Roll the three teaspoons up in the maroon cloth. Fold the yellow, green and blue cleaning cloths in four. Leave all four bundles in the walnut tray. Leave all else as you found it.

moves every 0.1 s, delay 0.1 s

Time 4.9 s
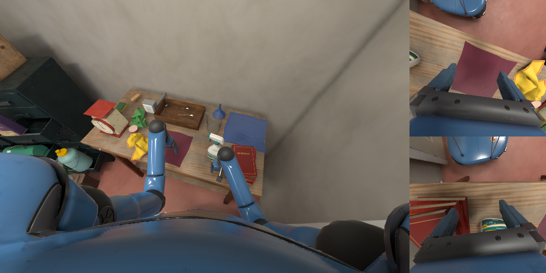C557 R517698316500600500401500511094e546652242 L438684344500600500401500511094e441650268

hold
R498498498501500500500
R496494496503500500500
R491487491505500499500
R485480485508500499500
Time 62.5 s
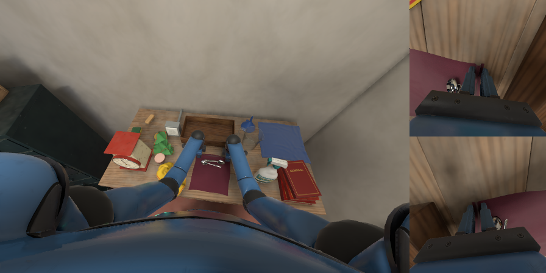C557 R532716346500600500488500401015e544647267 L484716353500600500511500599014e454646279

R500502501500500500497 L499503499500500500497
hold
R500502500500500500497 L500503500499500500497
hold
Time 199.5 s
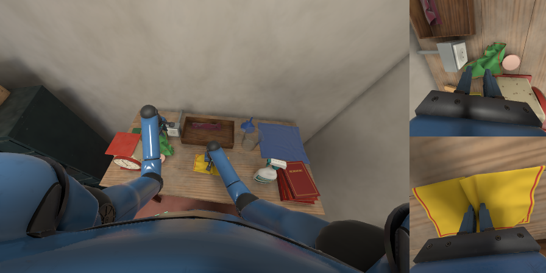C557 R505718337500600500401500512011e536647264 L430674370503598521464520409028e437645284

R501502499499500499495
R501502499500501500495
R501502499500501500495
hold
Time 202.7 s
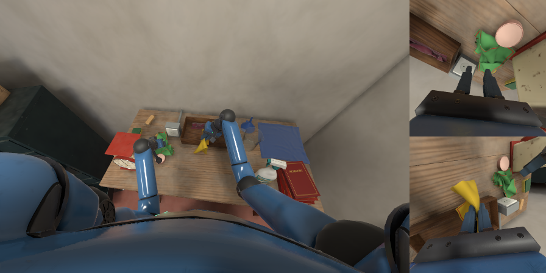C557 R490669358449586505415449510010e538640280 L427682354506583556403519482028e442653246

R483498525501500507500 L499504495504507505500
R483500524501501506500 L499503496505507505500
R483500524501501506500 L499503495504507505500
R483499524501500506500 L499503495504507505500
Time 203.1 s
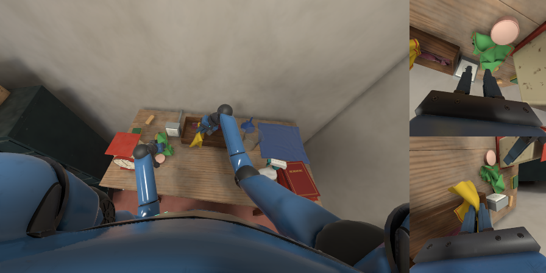C557 R481668370439579506422439510010e535632291 L426684352507579561401511497028e444652240

R483499524501500505500 L500503495504507505500
R483500524501500505500 L500503496504507505500
R484500523501500506500 L499503496504507505500
R489499517501501504500 L499503496503505503500
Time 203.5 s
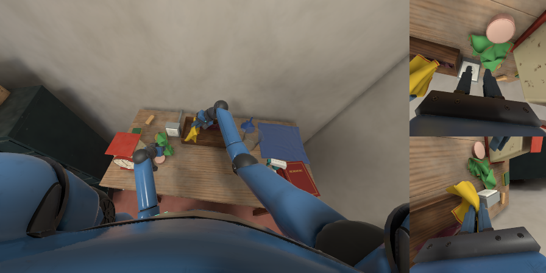C557 R473668381432573507427432509010e532622301 L426686350507576565400503508028e445652236

R493499510501501502500 L500501498502503502500
hold
hold
hold
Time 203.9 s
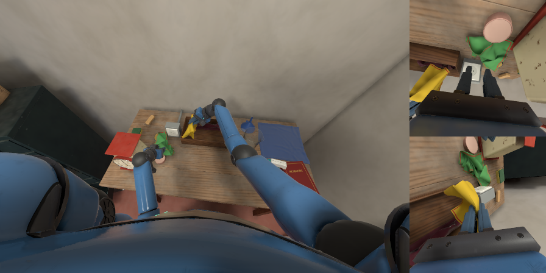C557 R470668385430571508429430509010e531619303 L426686349508574566401500512028e446652235

R500500500
hold
hold
hold
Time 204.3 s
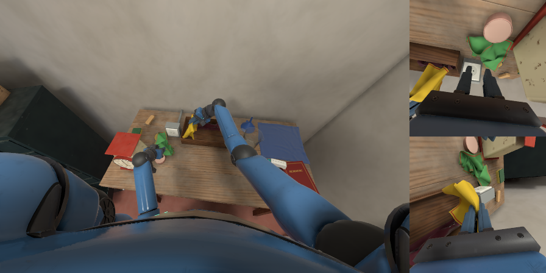C557 R470668385430571508429430509010e531619303 L426686349508574566401500512028e445652235

hold
hold
hold
hold
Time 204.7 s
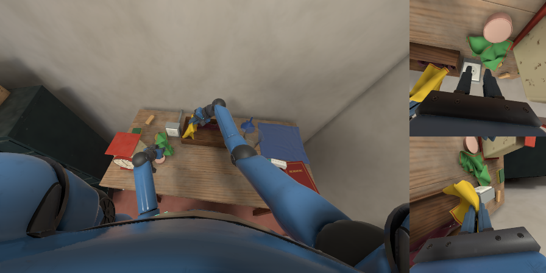C557 R470668385430571508429430509010e531619303 L426686349508574566401500512028e445652235

hold
hold
hold
hold
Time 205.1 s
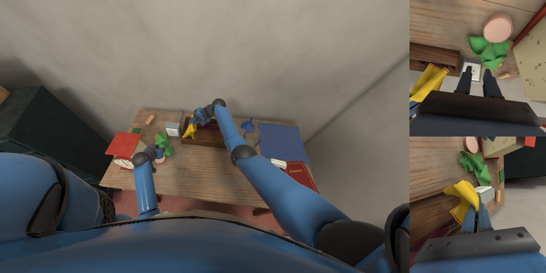C557 R470668385430571508429430509010e531619303 L426686349508574566401500512028e445652235

hold
hold
hold
R500499500e500506500 Le500506500
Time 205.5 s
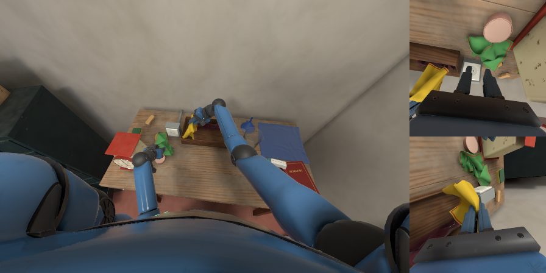C557 R470668385430571508429430509010e531619303 L426686349508574566401500512028e445652235

Re500510500 L500499500e500510500
Re500512500 Le500511501
Re500512500 Le500512501
Re500514500 Le500514502
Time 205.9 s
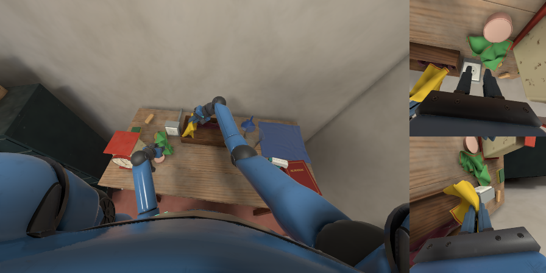C557 R470664385430571508429430509010e531619303 L426682349508574567401500512028e445651235

Re500515500 Le499516503
Re500516501 Le499518503
Re500517501 L500499500e499519504
Re500517502 Le498520505
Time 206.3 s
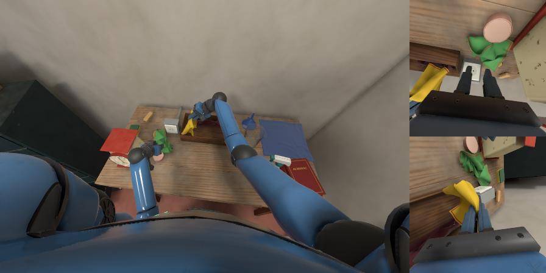C557 R470656385430571508429430509010e531619303 L426674349508574566401500512028e445652237

Re500517502 Le498520506
Re500516503 Le498520506
Re500516503 Le498520507
Re500516503 L500499500e498520508
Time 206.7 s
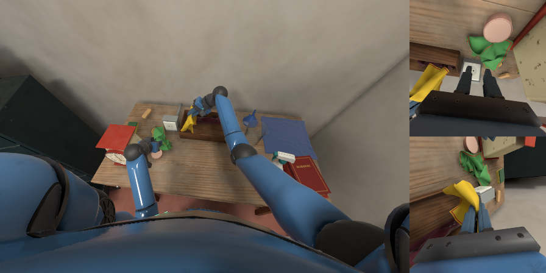C557 R470647385430571508429430509010e531618304 L426665349508574567401500512028e444652240

Re499515503 Le497520508
Re499514504 Le497520509
Re499514504 Le497520510
Re499514504 Le497520510
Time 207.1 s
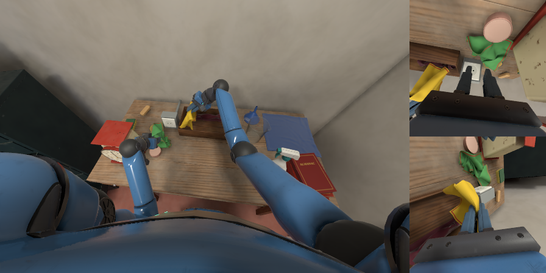C557 R470638385430571508429430509010e531616305 L426657349508574566401500512028e442653244

Re499514504 L500500500e497520511
Re499514504 Le496520512
Re499513505 Le496520513
Re499512504 Le496518513
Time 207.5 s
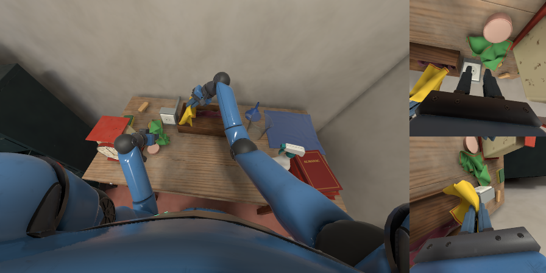C557 R470630385430571508429430509010e530614307 L426648349508574567401500512028e441653249

R500500500e499509503 Le497514510
Re500506502 L500500500e498510507
Le499507504
hold
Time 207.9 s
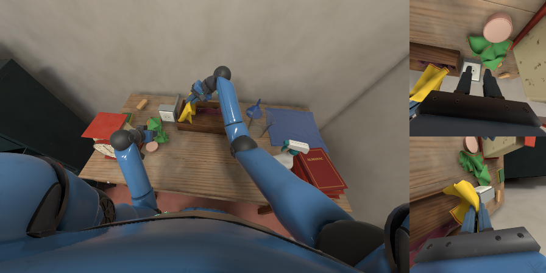C557 R470625385430571508429430509010e530612308 L426643349508574567401500512028e440653253

hold
hold
hold
R500501502
R499502505
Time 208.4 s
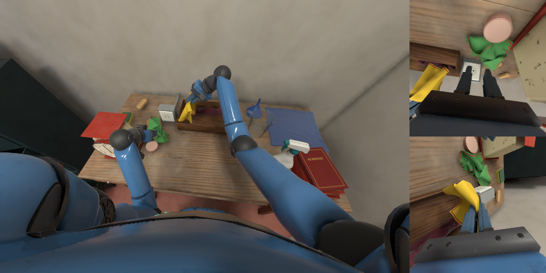C557 R470625386430571508429430509010e530612309 L426643349508574566401500512028e439653253

R498503511
R498504515
R498505516501500500500
R498506515501500501500
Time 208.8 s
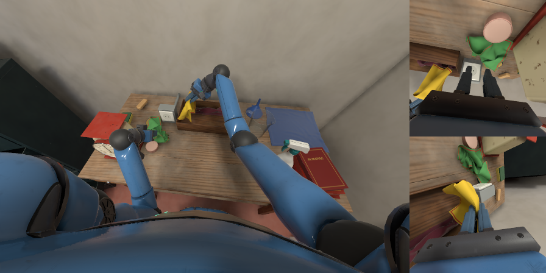C557 R470626391430571508429430509010e529608311 L426643349508574566401500512028e440652253

R498508511
R498512507
R498515504
R498516501
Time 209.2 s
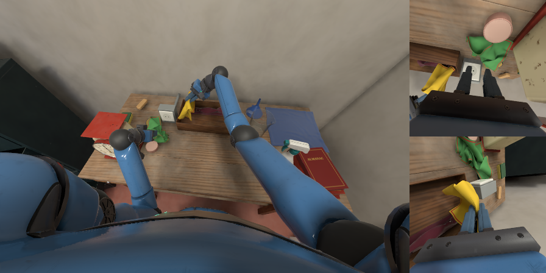C557 R468632395429570508430429508010e529602314 L426643349508574566401500512028e439652253

R497517500
R497517500
R498516500500500501500
R499515500
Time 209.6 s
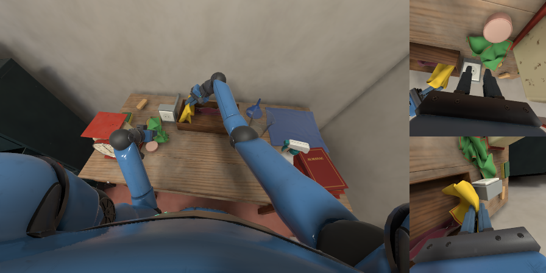C557 R467640395429570508430429508010e529603313 L426643349508574566401500512028e440652253

R504513500501500501500
R510510499501500502500
R514508498
R516508497500500501500
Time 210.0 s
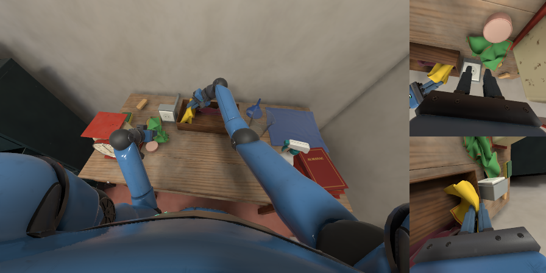C557 R471645395428568508432427508010e531607312 L426643349508574566401500512028e440652253

R516507498500500501500
R516508498
R515508498500500501500
R514508497
